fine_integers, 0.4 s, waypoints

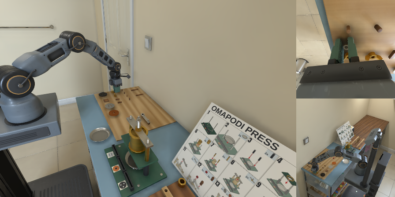R 570 269 21, 5 1 -100, 14 -99 0, 14. Base. Camera 251 -761 557, 44 75 -49, 88 -48 5
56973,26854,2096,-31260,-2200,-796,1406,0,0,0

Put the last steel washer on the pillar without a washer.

55870,21358,6747,-31364,-1586,-768,814,2,0,2
